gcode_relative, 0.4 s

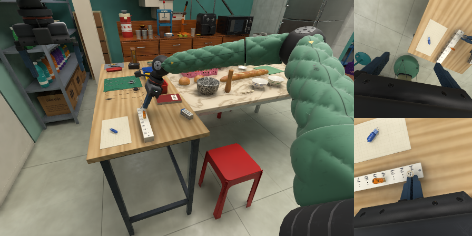R 817 -248 852, 9 44 -90, 98 -19 0, 3. L 737 28 1098, 0 0 -100, 0 -100 0, 110. Camera 140 -45 1259, 71 -40 -57, -49 -87 0

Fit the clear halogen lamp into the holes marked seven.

T1 G91 G1 X-35.1 Y-10.1 Z7.8 A0.0 B0.0 C0.0 S4.6
T2 G91 G1 X0.0 Y0.1 Z0.0
